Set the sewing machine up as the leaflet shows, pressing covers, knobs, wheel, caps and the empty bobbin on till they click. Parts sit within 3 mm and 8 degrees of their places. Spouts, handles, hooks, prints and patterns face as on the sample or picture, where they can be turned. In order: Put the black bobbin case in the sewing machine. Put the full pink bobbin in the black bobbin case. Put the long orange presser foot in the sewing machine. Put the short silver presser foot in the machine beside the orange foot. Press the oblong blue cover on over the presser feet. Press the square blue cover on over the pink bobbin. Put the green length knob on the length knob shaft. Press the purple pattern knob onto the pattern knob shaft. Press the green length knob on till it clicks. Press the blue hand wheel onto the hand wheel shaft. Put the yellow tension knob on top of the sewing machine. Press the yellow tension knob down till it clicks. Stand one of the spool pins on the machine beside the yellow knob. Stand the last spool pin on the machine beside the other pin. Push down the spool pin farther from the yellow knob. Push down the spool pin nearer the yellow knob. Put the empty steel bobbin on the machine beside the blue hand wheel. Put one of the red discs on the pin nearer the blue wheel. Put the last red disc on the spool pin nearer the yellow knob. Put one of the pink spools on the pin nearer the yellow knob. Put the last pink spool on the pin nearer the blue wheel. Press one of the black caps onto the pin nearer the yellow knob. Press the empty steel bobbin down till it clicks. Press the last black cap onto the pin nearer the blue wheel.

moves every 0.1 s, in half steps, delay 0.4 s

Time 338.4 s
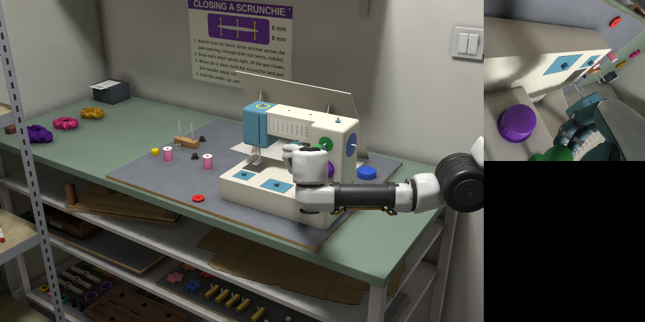C525 R542636559556499583428550549023t516528624i524567625m506566624r490543556l478541551e607626495

hold
hold
hold
hold
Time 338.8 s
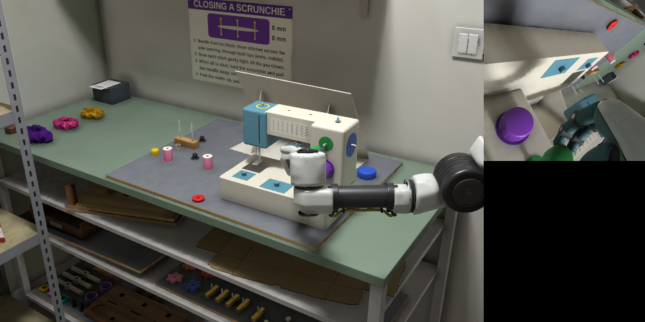C525 R541637557556499583428550549023t516528624i524567625m506566624r490543556l478541551e606625493

R512494512
R523494526499500502500t502526490i497486495m500488495
R530494536
R527496532
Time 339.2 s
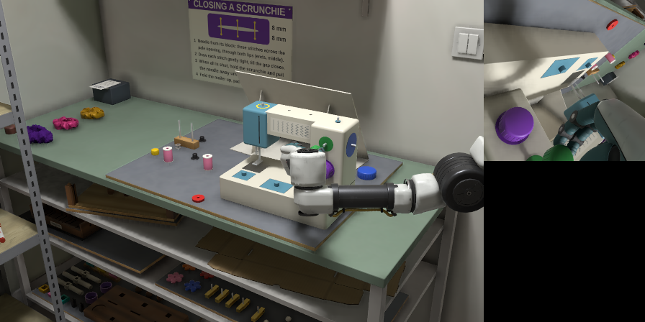C525 R541636557556499583428550549023t515528624i524567625m506566625r490543556l478541551e606625493

R521494525
R516496518
R511496510498500499500
hold
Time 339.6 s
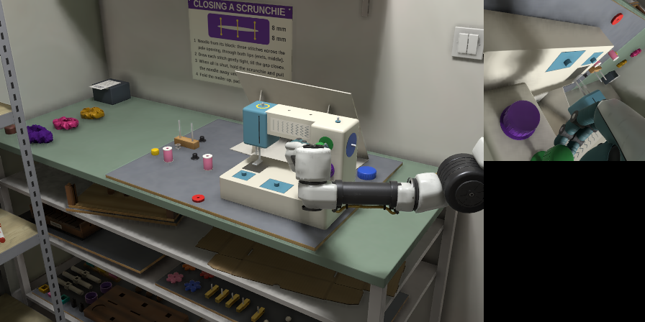C525 R544636562556500583428550548023t515528624i523567625m506566624r490543556l478541551e609627496

R504496497500500500500
hold
hold
hold
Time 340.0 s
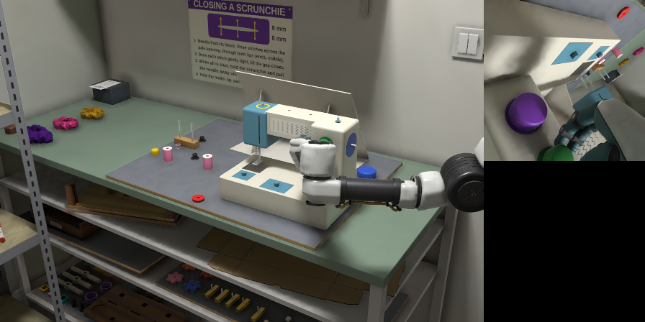C525 R547636566556500583428550548023t515528624i523567625m506566624r490543556l478541551e612628499

R503496499
R504496502
hold
hold
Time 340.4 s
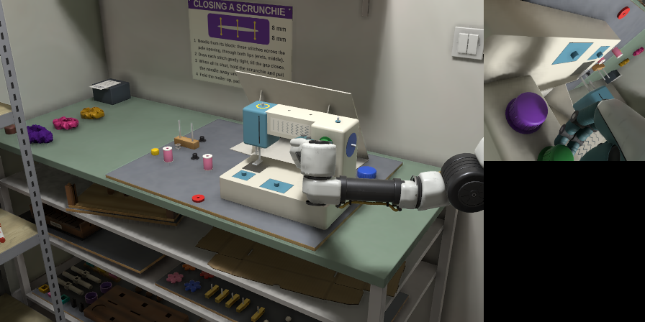C525 R547636566556500583428550548023t515528624i523567625m506566624r490543556l478541551e612628499

hold
hold
hold
hold
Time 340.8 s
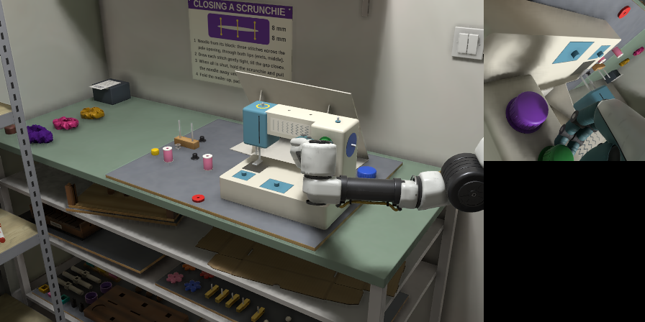C525 R547636566556500583428550548023t515528624i523567625m506566624r490543556l478541551e612628499

hold
hold
hold
hold
Rt501526491
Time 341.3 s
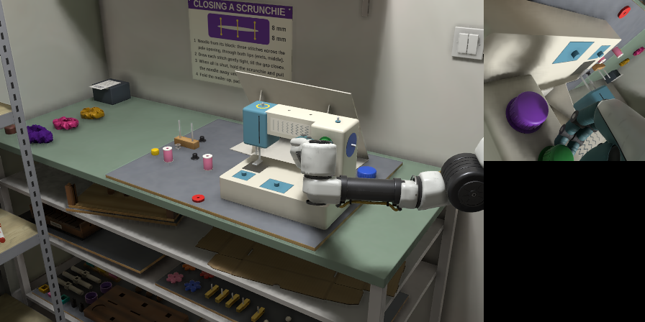C525 R547636566556500583428550548023t515528624i523567625m506566624r490543556l478541551e612628499

hold
hold
hold
hold
hold
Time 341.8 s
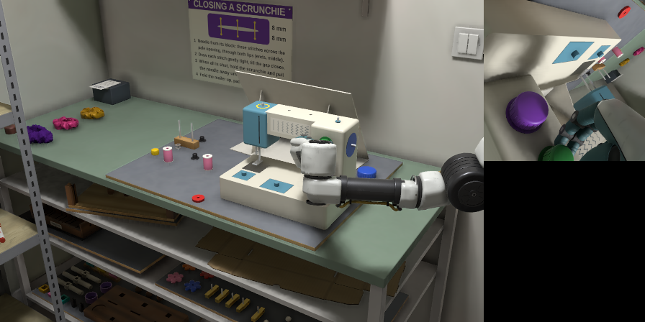C525 R547636566556500583428550548023t515528624i523567625m506566624r490543556l478541551e612628499

hold
hold
hold
hold
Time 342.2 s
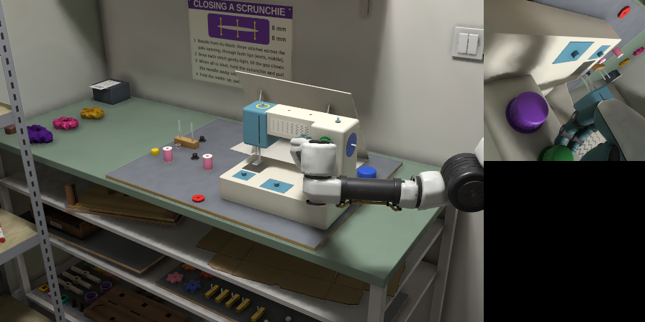C525 R547636566556500583428550548023t515528624i523567625m506566624r490543556l478541551e612628499

hold
R503496499
R504496500
hold
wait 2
